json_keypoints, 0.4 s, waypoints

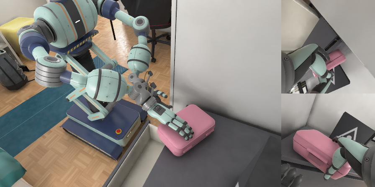R 770 -218 753, 36 3 -93, 91 -24 34, 96, tips 0 -5 122, 22 135 103, 4 140 103, -12 137 99. L 690 -117 779, 85 -30 43, -40 15 90, 43, tips 15 -18 124, 21 -76 126, 4 -76 125, -12 -77 122. Camera 923 -615 1385, -43 57 -70, 85 51 -10
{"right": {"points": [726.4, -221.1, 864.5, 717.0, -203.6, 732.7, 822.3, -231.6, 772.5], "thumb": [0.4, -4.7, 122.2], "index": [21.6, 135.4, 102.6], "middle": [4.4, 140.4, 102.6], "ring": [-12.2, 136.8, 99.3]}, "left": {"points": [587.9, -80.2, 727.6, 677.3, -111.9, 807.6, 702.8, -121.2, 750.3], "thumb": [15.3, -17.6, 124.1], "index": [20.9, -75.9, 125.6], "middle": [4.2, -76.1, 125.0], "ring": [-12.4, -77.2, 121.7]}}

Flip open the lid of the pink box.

{"right": {"points": [736.7, -224.4, 839.9, 716.4, -209.2, 709.0, 825.3, -233.6, 740.8], "thumb": [0.1, 34.0, 124.3], "index": [21.6, 121.7, 112.0], "middle": [3.9, 113.7, 116.2], "ring": [-12.8, 121.4, 109.6]}, "left": {"points": [592.6, -81.7, 725.2, 683.1, -113.8, 803.9, 708.0, -122.6, 746.0], "thumb": [15.4, -17.4, 124.1], "index": [20.9, -74.2, 124.9], "middle": [4.1, -76.3, 125.0], "ring": [-12.4, -77.0, 121.6]}}
